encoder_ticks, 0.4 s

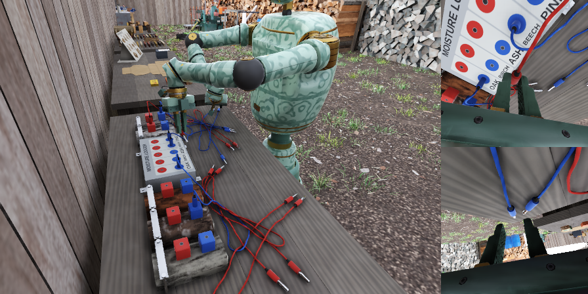R joints 92 22 -134 117 130 -116 69, 250 -268 55, -30 -71 -64, 92 -40 1, 28. L joints 90 19 -94 78 118 -117 28, 527 133 147, 1 24 -97, -94 -33 -9, 12. Torso joints 383. Base. Camera 675 979 578, -29 -81 -51, -94 33 0
3092,2298,521,3378,3524,725,2838,28,3072,2264,979,2938,3391,721,2371,12,383,0,0,2048

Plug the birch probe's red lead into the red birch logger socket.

3091,2298,523,3379,3526,722,2841,28,3015,2417,1137,2970,3295,937,2283,0,382,0,0,2048
